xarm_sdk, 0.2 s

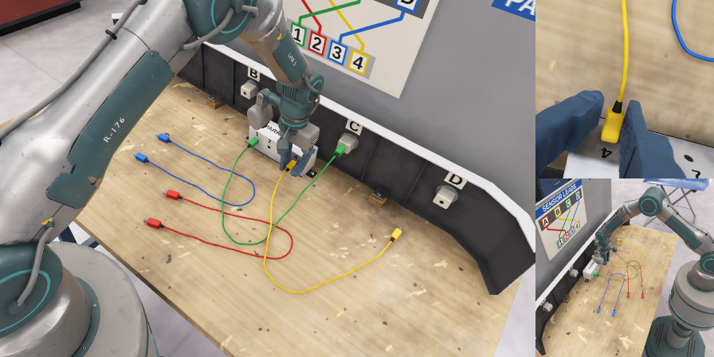R 651 -29 865, 1 0 -100, 2 100 0, 22. Base. Camera 27 -359 1594, 57 35 -75, 60 -80 9
arm.set_servo_cartesian([651.0, -29.0, 865.1, -179.9, 0.5, 179.0])
arm.set_gripper_position(205)
base.move(0.0, 0.0, 0.0)

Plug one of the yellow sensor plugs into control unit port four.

arm.set_servo_cartesian([640.4, -31.3, 884.1, -179.9, 0.5, 179.3])
arm.set_gripper_position(309)
base.move(-0.1, 0.0, 0.0)
